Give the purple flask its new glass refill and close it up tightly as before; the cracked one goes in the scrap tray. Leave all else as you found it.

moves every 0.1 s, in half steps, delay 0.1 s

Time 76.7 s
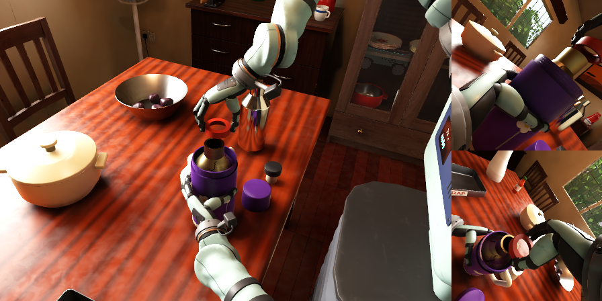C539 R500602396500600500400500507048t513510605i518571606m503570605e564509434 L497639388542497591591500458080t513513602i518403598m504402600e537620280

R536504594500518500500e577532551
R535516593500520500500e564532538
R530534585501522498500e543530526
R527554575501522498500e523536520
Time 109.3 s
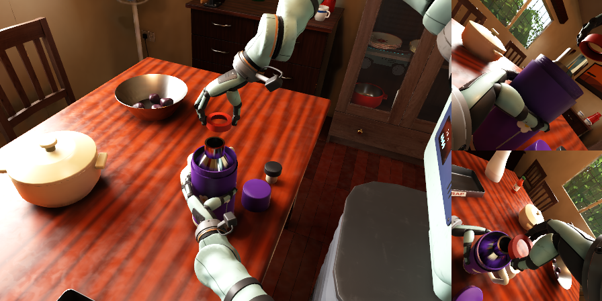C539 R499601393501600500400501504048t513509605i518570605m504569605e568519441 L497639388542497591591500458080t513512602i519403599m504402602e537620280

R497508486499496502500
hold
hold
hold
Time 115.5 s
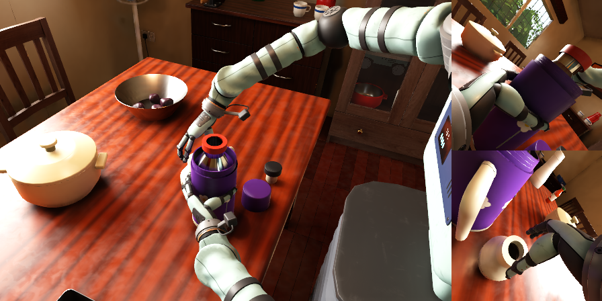C539 R487646424500600500417500444081t513493604i517586605m503586605e567565443 L497639388542497591591500458080t513512602i518402599m504402602e537620280

hold
hold
hold
Re494496498
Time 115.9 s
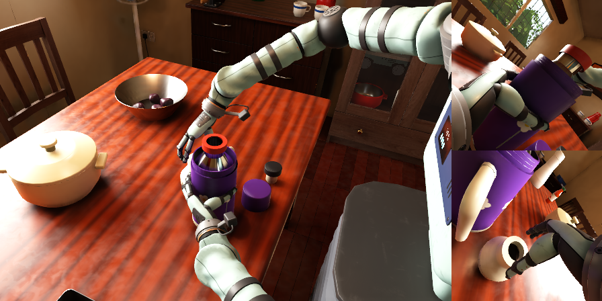C539 R487646424500600500417500444081t513493604i517586605m503586605e567565443 L497639388542497591591500458080t513512602i518402599m504402602e537620280

hold
hold
hold
R501510496
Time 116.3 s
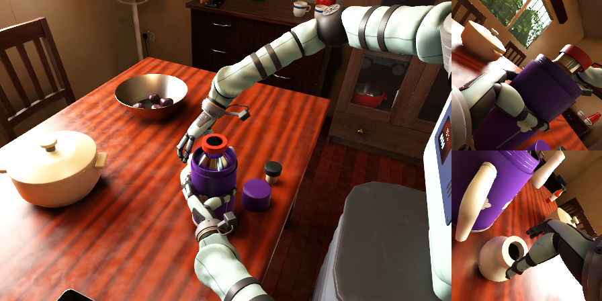C539 R487646424500600500417500444081t513493604i517586605m503586605e567564443 L497639388542497591591500458080t513512602i518402599m504402602e537620280

R501524496t500502500i500497500m500498500
R502532497t500504500i500495500m500496500
R502530497i500495500m500496500
R502516497i500496500m500496500
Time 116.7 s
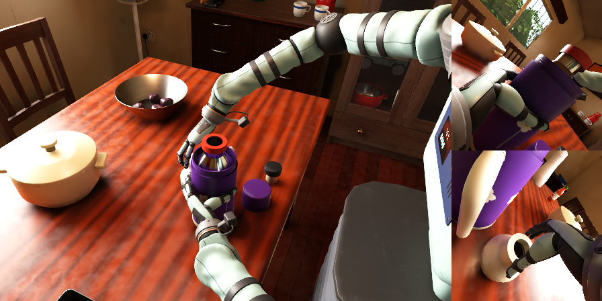C539 R487652423501600500417500444075t513495604i517582605m503583605e566568441 L497639388542497591591500458080t513512602i518402599m504402602e537620280

R501502498t500502500i500495500m500495500
Rt500496499
Ri500496500m500495500
Ri500495500m500495500
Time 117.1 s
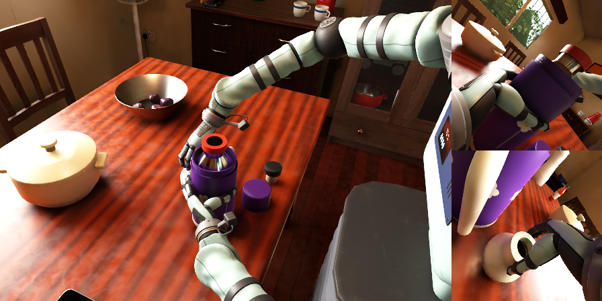C539 R487653423500600500417500444069t513496605i517577605m503578605e566570441 L497639388542497591591500458080t513512602i518402599m504402602e537620280

Rm500495500
Ri500495500m500495500
Ri500495500m500495500
Ri500495500m500495500
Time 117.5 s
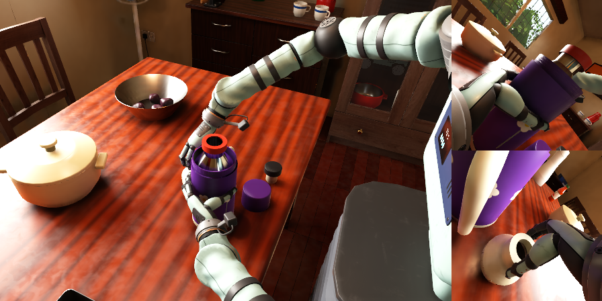C539 R487653423500600500417500444067t513493604i517571605m503572605e566570441 L497639388542497591591500458080t513512602i518402599m504402602e537620280

Ri501500500m500495500
Ri500501500m500495500
Rt500508502i500497500m500499500
Rt500521503i500489499m500495499
Rt501532502i500482497m500492498
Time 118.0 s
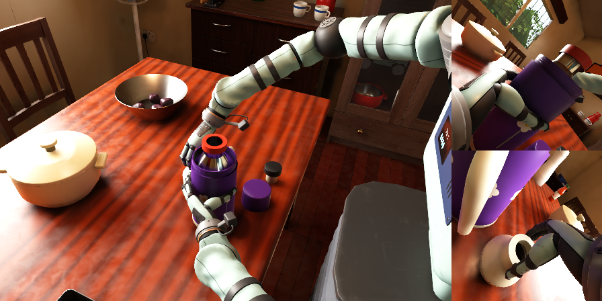C539 R487653423500600500417500444064t513492604i518570605m503568606e566570441 L497639388542497591591500458080t513512602i518402599m504402602e537620280

R501490498502496501500t501534500i499480496m500488497
R501450498502480501500i499479496
R499408497500464500500m501487497
R501390496498456499500e495452511
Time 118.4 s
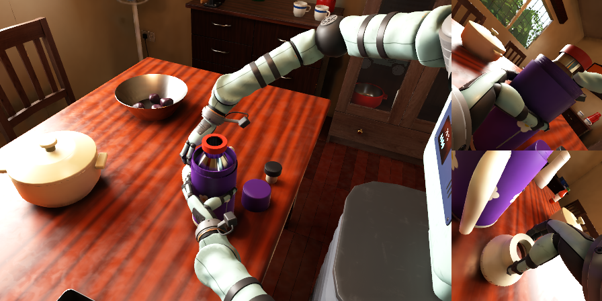C539 R487649424500600500421500439059t513497605i518569605m503569606e567568442 L497639388542497591591500458080t513512602i518402599m504402602e537620280

R501386496498454499500e488448507
R501384496500456500500 Lt499456500i499522506m500520503
R502386489500458500500
R504388483498456499500
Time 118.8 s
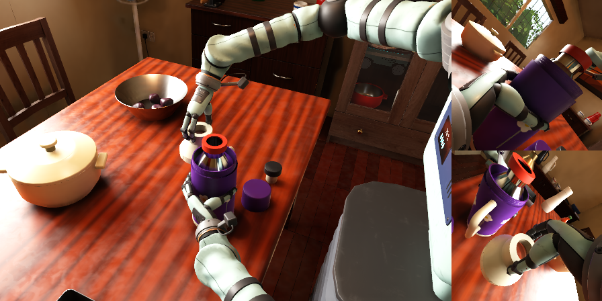C539 R487625423500600500445500416059t513497605i518569605m503569606e566557444 L497639388542497591591500458080t513512602i518402599m504402602e537620280

R508390477498452499500e479476491
R512392467500446500500e477482487
R515400455501442498500e467484481
R519414438501440498500
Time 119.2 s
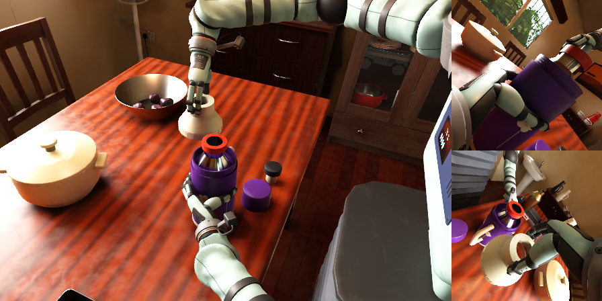C539 R489602419499600500478500402059t513497605i518569605m503569606e563550443 L497639388542497591591500458080t513512602i518402599m504402602e537620280

R523430426500436500500
R529450413498436499500
R533472404499438497500t500530500
R532506408501440498500
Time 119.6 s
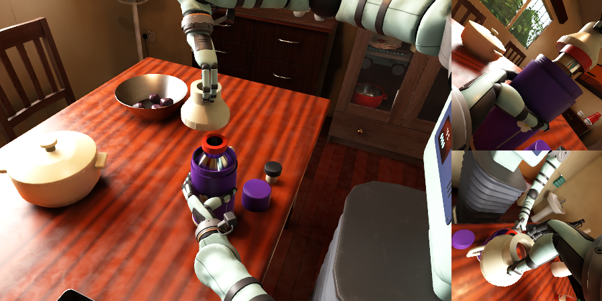C539 R494588404499600500525500403059t513497605i518569605m503569606e556546439 L497639388542497591591500458080t513512602i518402599m504402602e537620280

R528534422500446500500
R517542453498468499500
R506542484
R503540499
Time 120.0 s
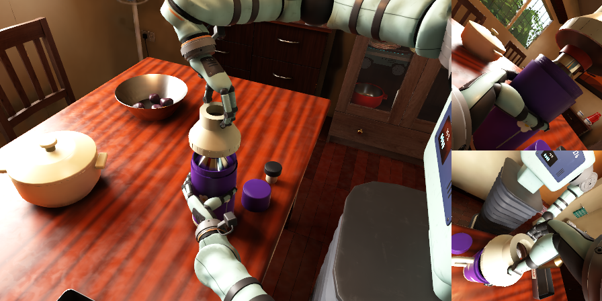C539 R499593389500600500558500419059t513497605i518569605m503569606e550549433 L497639388542497591591500458080t513512602i518402599m504402602e537620280

R503538499
R501522498
R501504498
hold
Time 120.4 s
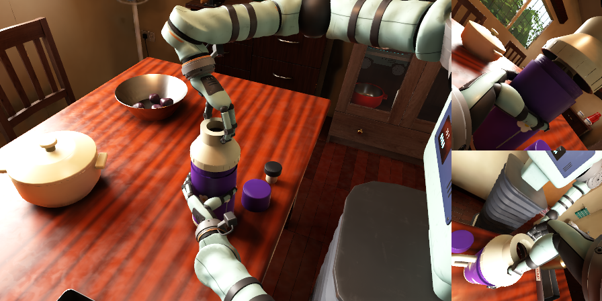C539 R499601389500600500558500419059t513497605i518569605m503569606e550555432 L497639388542497591591500458080t513512602i518402599m504402602e537620280

hold
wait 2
R501496503
R499500504t502529500
R499504502
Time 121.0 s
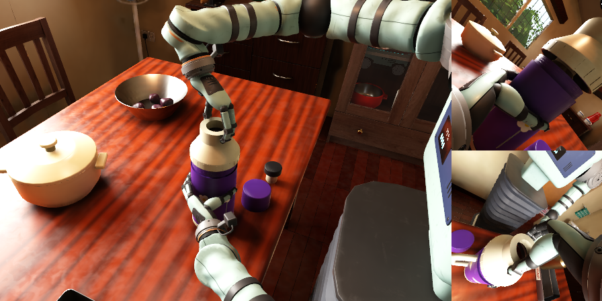C539 R499601389500600500558500419059t513497605i518569605m503569606e550555432 L497639388542497591591500458080t513512602i518402599m504402602e537620280

R501506498 Lt500455499m500520502
R502508497
R501508498
R501508498
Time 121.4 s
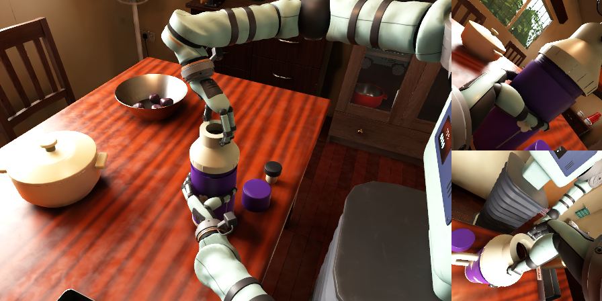C539 R499603389500600499558500419059t513497605i518569605m503569606e550556432 L497639388542497591591500458080t513511602i518402599m504401601e537620280

R501508498
R501508498
R504504498
R501496498
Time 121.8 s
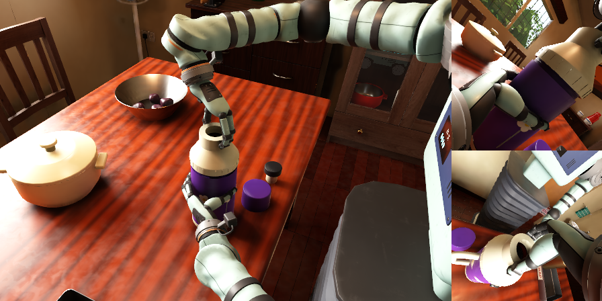C539 R499605389500600499558499418059t513497605i518568605m503569605e550557432 L498639388542497591591500458080t513511602i518402599m504401601e537620280

hold
R501498498
hold
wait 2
R503498499502506501500
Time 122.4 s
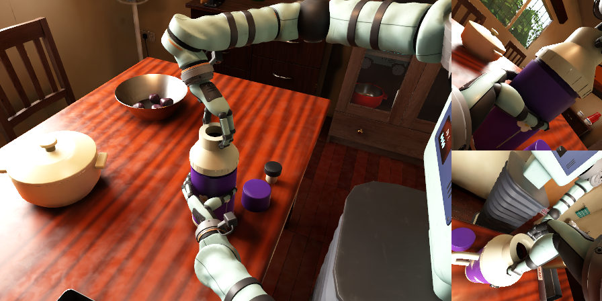C539 R499605389500600499558499419059t513497605i518568605m503569605e550557432 L497639388542497591591500458080t513511602i519402599m504401601e537620280

R502498497502544501500
R501498496502584501500
R499498497500602500500
R498498499499606502500
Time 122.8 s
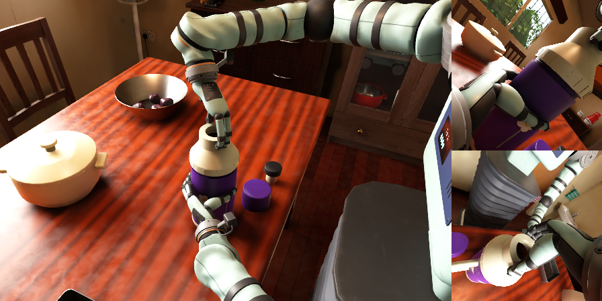C539 R499605389500600500529500404059t512497605i518568605m503569605e556558437 L497639388542497590591500458080t513511602i519402599m504401601e537620280

R498498499501606503500
R498498499502606501500
R498498499500606500500
R500498500500606500500
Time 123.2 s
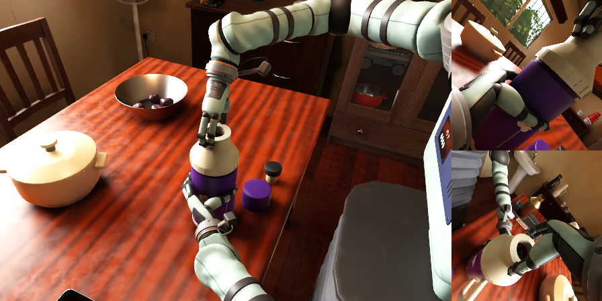C539 R498605389500600501452501412059t511497605i518568605m503569605e569556446 L498639388543497590590500457080t513511602i519402599m504401601e537620280

R500498500502604501500
R500498500502604501500t505529500
R499498502500608500500
R499498502500608500500
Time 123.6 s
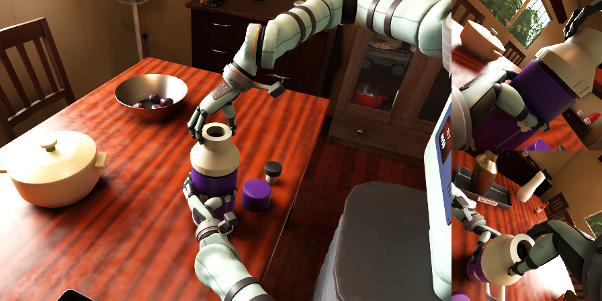C539 R497605389500600500404500473059t511497605i518569605m503569605e572552447 L498639388543497590590501457080t513511602i519402599m504401601e537620280

R502498501503606499500
R502498501501606498500
R503498499501606498500
R504498498503602499500
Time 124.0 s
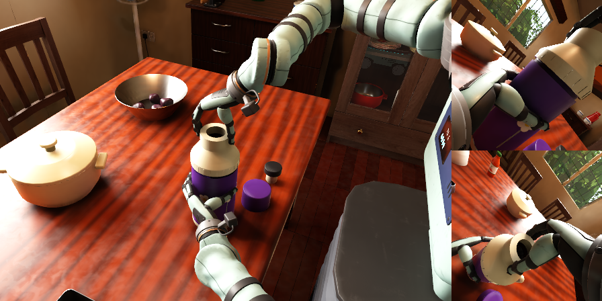C539 R497605390500600499414500550059t513498605i518569605m503569605e559552440 L498639388543497590590500457080t513511602i519402599m504401601e537620280

R503498495503576499500e437440444
R504500491501550496500e447384436
R507500493499540494500e450318395
R504498501499538497500e461324366
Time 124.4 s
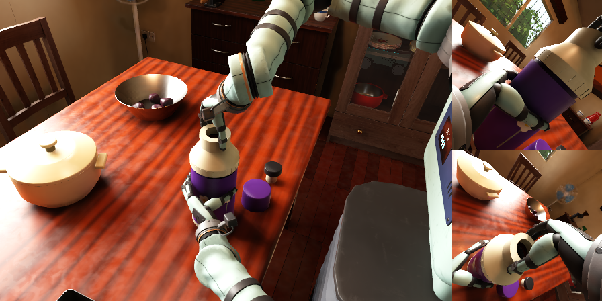C539 R497606390500600500455500589059t513499605i518570605m503570605e545536427 L498639388542497590591500458080t514511602i519402599m505402601e537620279

R502498504500538500500t502526500i498476496e476382374
R501496503499534502500t501517501i499484498m500490498e485438404
R500496500500520500500t500504501i500496500m500498500
Rt499500500i501501500m500501500
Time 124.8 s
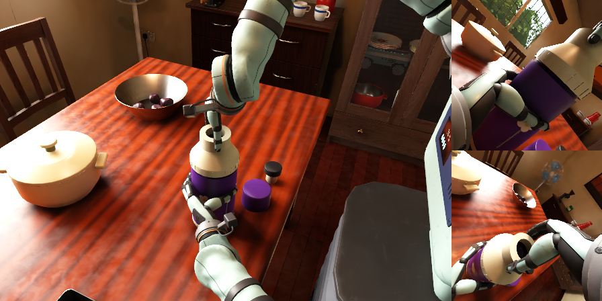C539 R497606391500600500480500598059t515498605i518570605m503570605e540508402 L498639388542497590591500458080t513511602i519402599m504401601e537620280

Rt500499500i500502500m500502500
Rt500499500i500502500m500502500
Rt500498500i500502500m500502500
Rt500494499i500509500m500509500
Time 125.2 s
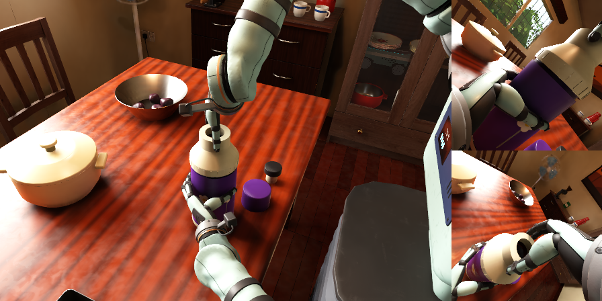C539 R497606391501600500483500599064t514497605i519573605m503573606e539508400 L497639388542497591591500458080t513511602i519402599m504401601e537620279

Rt499490496i499516498m500516499
Rt499493497i499512499m500513499
R502498501t499498499m500507499
Rt500502501m500501500
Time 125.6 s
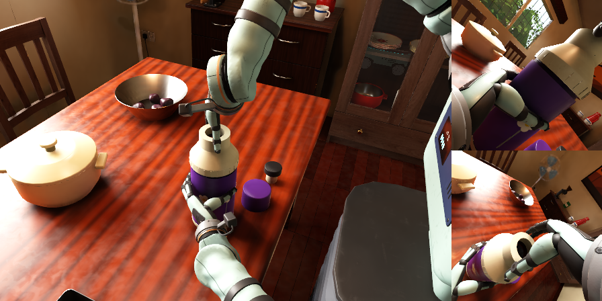C539 R497605391501600500483500599081t513488603i518587604m503587605e539508400 L497639388542497591591500458080t513511602i518402599m504401601e537620280

R503498502t500503501
R503498502t500502501
R502498501
hold
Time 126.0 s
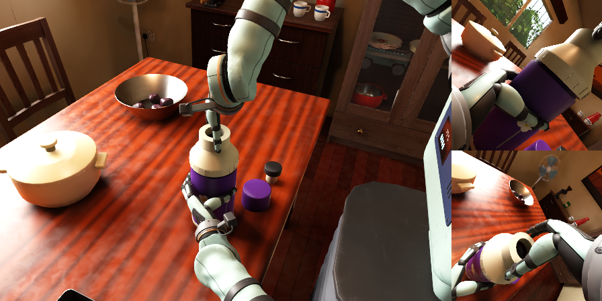C539 R497606391501600500483500599081t513491604i518588604m503588605e540508401 L497639388542497591591500458080t513511602i518402599m504401601e537620280

hold
R503498499500456500500
R503498499500412500500
R503498499499398502500
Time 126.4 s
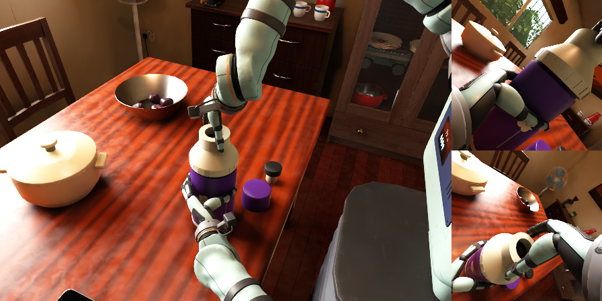C539 R497606391501600501461500592081t513491604i518588604m503588605e541508403 L497639388542497591591500458080t513511602i518402599m504401601e537620280

R503498499499396502500
R504498498500396500500
R503496499500394500500e563520585
R501496498498394499500
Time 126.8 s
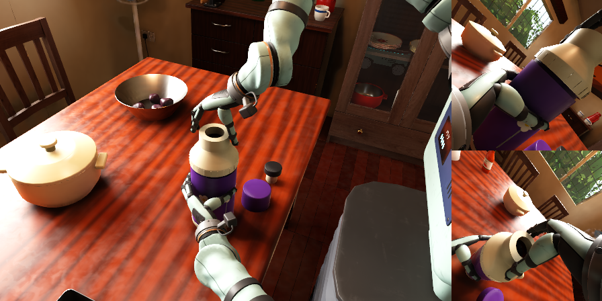C539 R497606391501600501407500537081t513491604i518588604m503588605e551511423 L497639388542497591591500458080t513511602i518402599m504401601e537620280

R503498499498394499500e543496536
R501498498499394502500
R499498497499394502500
R499496497499396502500
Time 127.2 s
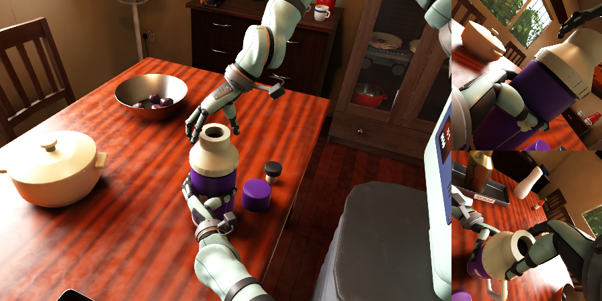C539 R498606391500600501409500459081t513491604i518588604m503588605e560510431 L497639388542497591591500458080t513511602i518402598m504401601e537620280

R499492497499396502500e460488452
R499494497500394500500e468526486
R503500499502394497500e473552508
R503500502501396498500e475568517
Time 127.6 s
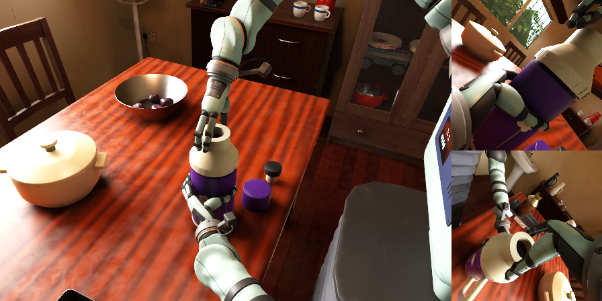C539 R497606390499600500467499406081t513491604i518588604m503588605e553508423 L497639388542497591591500458080t513511602i518402598m504401601e537620280

R503498502501398498500t500503501m500497500e468572508
R503498499501398498500t500505501i500497501m500495500
R501498498501404498500m500495500
R501498496501440498500t500505500i500496501m500495500
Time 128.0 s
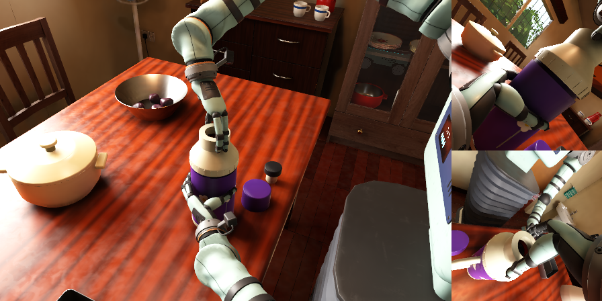C539 R497606391499600499544500410079t513494605i518587605m503585605e545521423 L497639388542497591591500458080t513511602i518402598m504401601e537620280

Rt500504500i500495500m500495500
R504496498500496500500t500504500i500495500m500495500
Rt500504500i500496500m500495500 Lt501456499i499524506m499520503
Rt499504500i500496500m500495500
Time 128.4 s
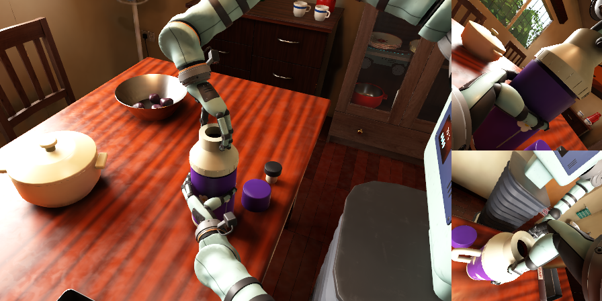C539 R497606390500600499559499419068t513499605i518581605m503579605e541523418 L497639388542497591591500458080t513511602i518402598m504401601e537620280

Rt499504500i500496500m500495500
Rt500499500i500496500m500495500
R503498499502508501500i500496500m500501500
R503498499502544501500i500496500m500501500
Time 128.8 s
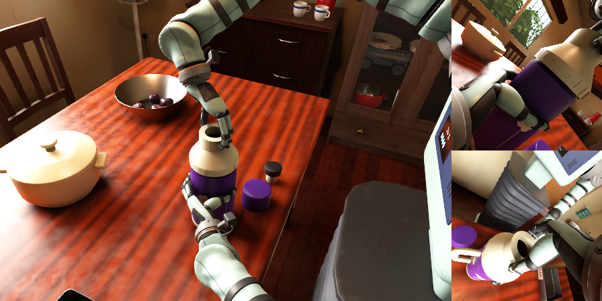C539 R497606390500600499558500419063t513501605i518576605m503575605e541523418 L497639388542497591591500458080t514511602i518402598m504401601e537620280

R503498499500584500500t500505500i500497500m500498500
R503498499500602500500t501518500i499490500m500493499
R502496501499606502500t501529498i499483500m500489499
R501496498499606502500t503531497i499480499m500489499
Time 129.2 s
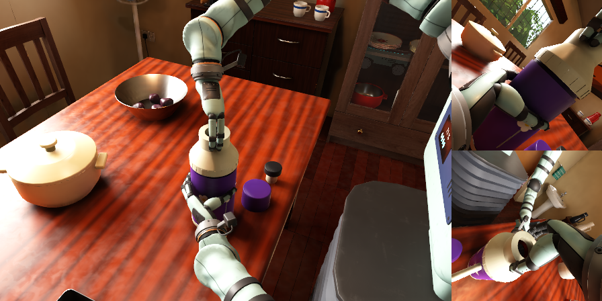C539 R497606390500600501501501400060t512503605i518575605m503575605e549519426 L497639388542497591591500458080t514511603i518402598m504401601e537620280

R501496498499606502500t503531496i499479498m500487499
R501496498499606502500
R501496498499606502500
R499496497500606500500t504531496
